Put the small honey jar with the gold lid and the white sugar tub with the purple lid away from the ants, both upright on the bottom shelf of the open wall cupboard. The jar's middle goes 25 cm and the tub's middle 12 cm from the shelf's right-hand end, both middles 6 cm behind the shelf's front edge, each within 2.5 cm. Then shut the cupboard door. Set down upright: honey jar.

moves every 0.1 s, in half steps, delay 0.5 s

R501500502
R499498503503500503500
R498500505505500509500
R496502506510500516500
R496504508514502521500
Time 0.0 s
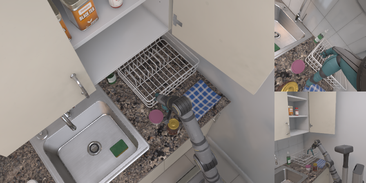C565 R501798367500600500437500578081t513490603i518589604m503590605e547812307

R494506508518504527500
R493506511520504533500
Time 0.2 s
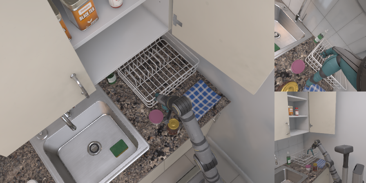C565 R501798367500600500437500578081t513490603i518589604m503590605e547812307

R493508511522506537500
R494510513522506539500
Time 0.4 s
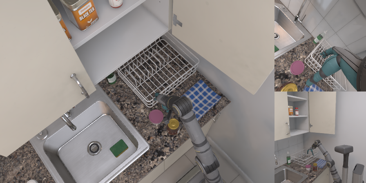C565 R501798368497600502437497578081t513490603i518589604m503590605e548810305

R496512512523508541500
R496512512521510541500
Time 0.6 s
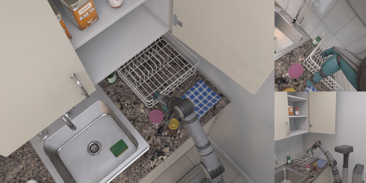C565 R500799369491599506438489578081t513490603i518589604m503590605e552808299

R497512510519512540500
R496514508517512541500
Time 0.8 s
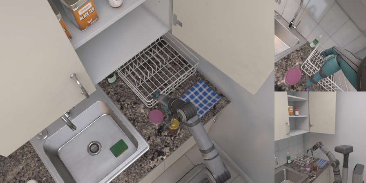C565 R499799370480597513441478577081t513490603i518589604m503590605e557805292

R498516507517512541500
R498518507515512541500
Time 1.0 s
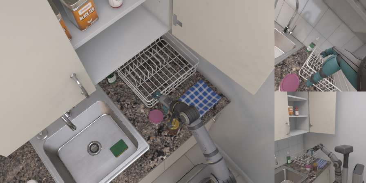C565 R498800371470593520445466577081t513490603i518589604m503590605e562804286

R500518506512514540500
R501518504510516541500
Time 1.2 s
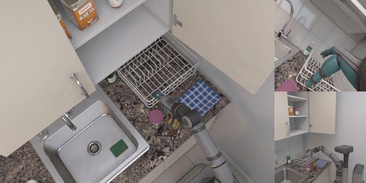C565 R498801372461589525451457576081t513490603i518589604m503590605e566804280

R503520501508518542500
R504522501506520540500
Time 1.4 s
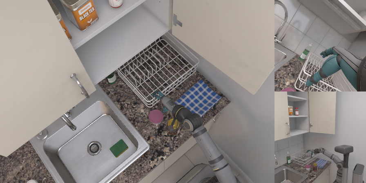C565 R497802373452582531459448575081t513490603i518589604m503590605e569804276

R508524499504520541500
R509524497501522540500
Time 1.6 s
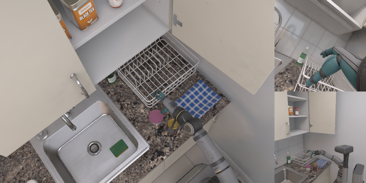C565 R496803373441571538472438573081t513490603i518589604m503590605e572805273

R512526492499522539500
R514528491496524537500
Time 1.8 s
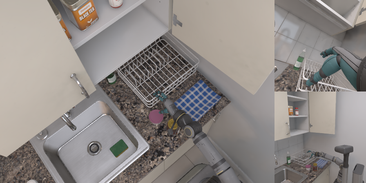C565 R496804374435562543484433572081t513490603i518589604m503590605e575806272

R514528486494526538500
R516528486494526536500
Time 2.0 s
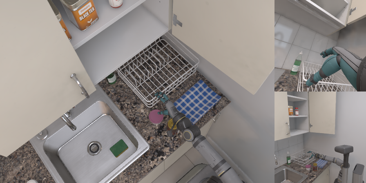C565 R497806374430553548497430572081t513490603i518589604m503590605e578806271

R519528481491528535500
R520530478491528535500
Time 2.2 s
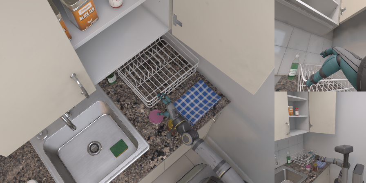C565 R497808373428544553510430571081t513490603i518589604m503590605e581807271

R520530474491528533500
R521530469491528533500
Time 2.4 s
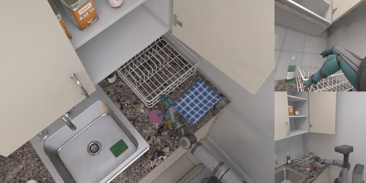C565 R499810372427536558523433571081t513490603i518589604m503590605e581807270

R522528467491530533500
R523528462488530532500
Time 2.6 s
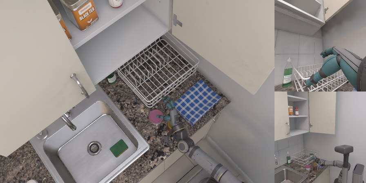C565 R500812371428529563536438569081t513490603i518589604m503590605e581807270

R522528460487532530500
R523528456487532530500
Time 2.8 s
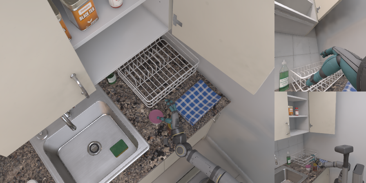C565 R502814369430524567546443568081t513490603i518589604m503590605e581808269

R524528453489532529500
R525526451489534529500
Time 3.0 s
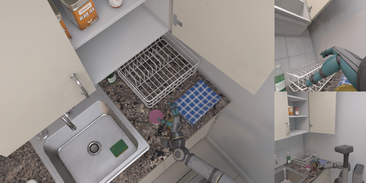C565 R504817366435518574560452564081t513490603i518589604m503590605e581808268

R524524449489534527500
R524524447487534528500
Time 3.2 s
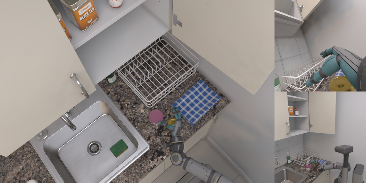C565 R506819364439515578568458561081t513490603i518589604m503590605e581808268

R521522450487532524500
R520518455488528521500
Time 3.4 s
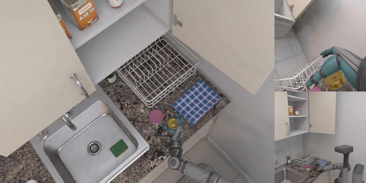C565 R509822359448512584579469553081t513490603i518589604m503590605e580807269

R514514463492524518500
R511512471494518513500
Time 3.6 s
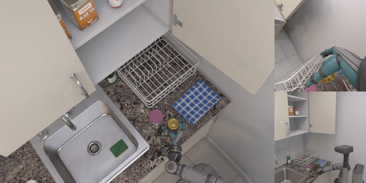C565 R511824355453510588584476548081t513490603i518589604m503590605e579807269

R506508481494512508500
R503504490498506505500
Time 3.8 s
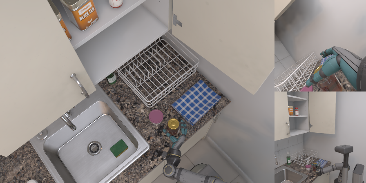C565 R515826349464510593592487537081t513490603i518589604m503590605e578807270

hold
hold
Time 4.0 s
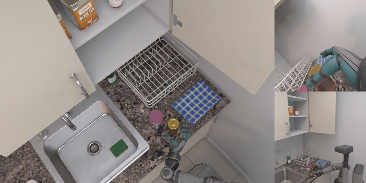C565 R517828345471511595595494530081t513490603i518589604m503590605e577806270

hold
hold
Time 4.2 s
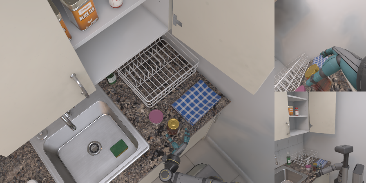C565 R518829343476512596597498524081t513490603i518589604m503590605e576806271

hold
R500498506
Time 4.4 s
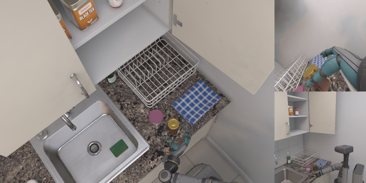C565 R518830342477512597597500523081t513490603i518589604m503590605e576806271

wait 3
R499502504
R498516511
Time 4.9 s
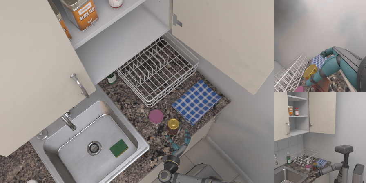C565 R518830342477512597597500523081t513490603i518589604m503590605e576806271

R495532523502500499500
R492552537503500501500
